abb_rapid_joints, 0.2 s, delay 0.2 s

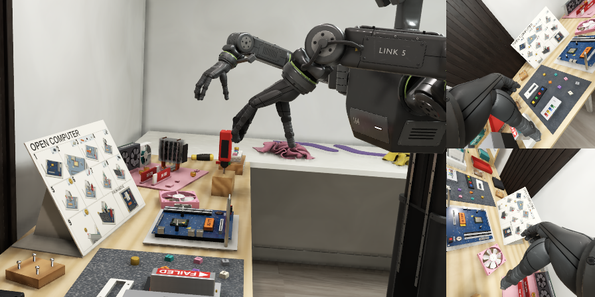R joints 87 93 -72 111 97 -67 -3, 448 -403 353, 1 0 -100, 93 38 1, 81, tips 13 -10 103, 18 89 104, 3 90 105, -11 90 102, -23 87 86. L joints 131 74 -123 113 99 -56 7, 493 295 351, 0 0 -100, -87 50 0, 81, tips 13 10 103, 18 -89 104, 3 -90 105, -11 -90 102, -24 -88 86. Torso joints 748. Base. Camera 773 1156 513, -22 -95 -20, -97 22 6
T_ROB_R: MoveAbsJ [87.4,92.5,-72.4,111.0,97.5,-66.7,-3.4], vmax, fine, tool0;
T_ROB_R: g_MoveTo 80.6;
T_ROB_R: Set_thumb [12.7,-10.2,103.4];
T_ROB_R: Set_index [17.6,89.2,103.9];
T_ROB_R: Set_middle [3.3,89.6,105.2];
T_ROB_R: Set_ring [-10.6,89.9,101.9];
T_ROB_R: Set_little [-23.1,86.7,86.4];
T_ROB_L: MoveAbsJ [131.5,74.2,-122.8,112.5,98.5,-55.9,6.5], vmax, fine, tool0;
T_ROB_L: g_MoveTo 80.6;
T_ROB_L: Set_thumb [12.7,10.4,103.3];
T_ROB_L: Set_index [17.7,-89.1,104.2];
T_ROB_L: Set_middle [3.3,-89.6,105.2];
T_ROB_L: Set_ring [-10.5,-90.1,102.1];
T_ROB_L: Set_little [-23.7,-87.9,85.7];
Set_torso [747.9];
Set_base [0.0,0.0,0.0];

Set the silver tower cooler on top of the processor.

T_ROB_R: MoveAbsJ [87.5,92.6,-72.3,111.1,97.5,-66.7,-3.3], vmax, fine, tool0;
T_ROB_R: Set_thumb [13.0,-10.3,103.3];
T_ROB_R: Set_index [17.6,88.5,104.5];
T_ROB_R: Set_middle [3.2,89.7,105.1];
T_ROB_R: Set_ring [-10.5,89.4,102.1];
T_ROB_R: Set_little [-23.2,87.6,86.3];
T_ROB_L: MoveAbsJ [131.6,74.4,-122.8,112.6,98.5,-55.9,6.5], vmax, fine, tool0;
Set_base [19.8,-107.8,0.2];
